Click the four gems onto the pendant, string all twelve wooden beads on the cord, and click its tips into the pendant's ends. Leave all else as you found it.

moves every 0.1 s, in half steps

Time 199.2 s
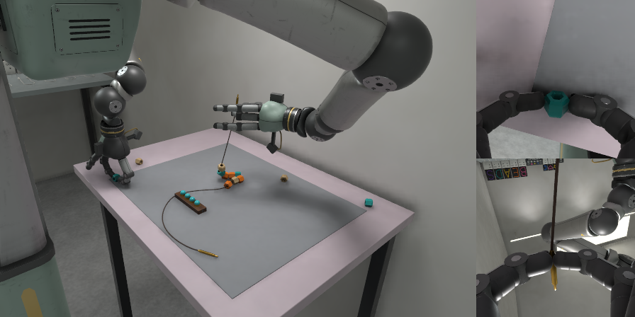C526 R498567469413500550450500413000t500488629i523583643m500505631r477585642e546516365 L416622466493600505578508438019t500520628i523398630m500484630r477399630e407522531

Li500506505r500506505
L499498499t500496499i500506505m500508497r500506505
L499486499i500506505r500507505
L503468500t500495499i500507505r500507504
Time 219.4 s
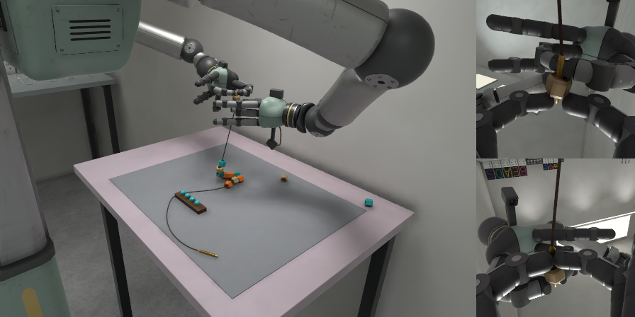C526 R498565470413500550450500413000t500488629i523584643m500506631r477578645e547516364 L500559469537508407592508538005t500515629i523397629m500492631r477397629e397518535

Lt500500499m500502500
Lt500499498i500502502m500502498r500501501
Li500506505m500502498r500504503
Lt500497499m500503498r500506505
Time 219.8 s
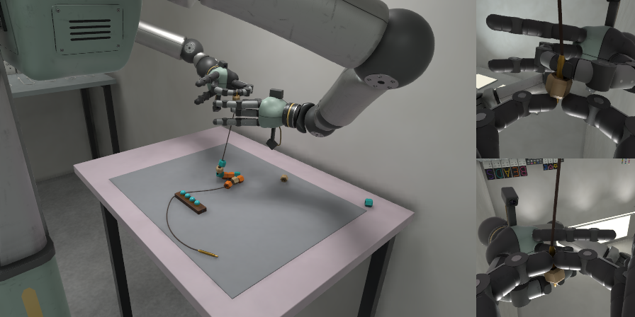C526 R498565470413500550450500413000t500488629i523584643m500506631r477578645e547516364 L500559469537508407592508538003t500515628i523401632m500494630r477400632e397518535

Rt500504497i500505497m500493496 Li500506505r500506505
R499496499t500502499i500502499m500497499 L499496499i500506505r500506505
R499494499t500499500i500499500m500501500 Li500506505r500506504
R499494499i500498501 L497496500i500504503r500503502
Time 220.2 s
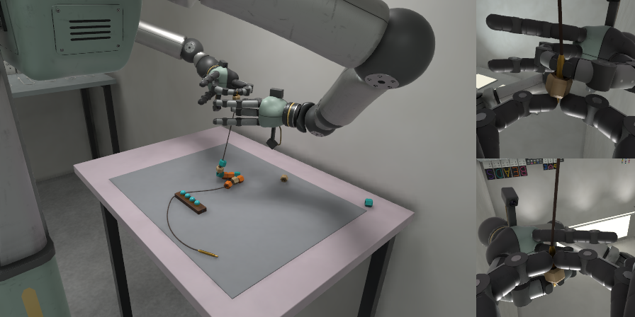C526 R498565470413500550450500413000t500488629i523584643m500506631r477578645e547515364 L500558469537508407592508538002t500513629i523407637m500494630r477408637e397518535

Rt500498500 Lt500498499i500501500m500503499r500502501
Rm500502500 Lt500497499m500504498r500505503
Rt500497500i500504498m500504500r500504498 Lt500498499m500503499
Rt500493500i500507495m500508500r500510495 Lt500498500i500496497
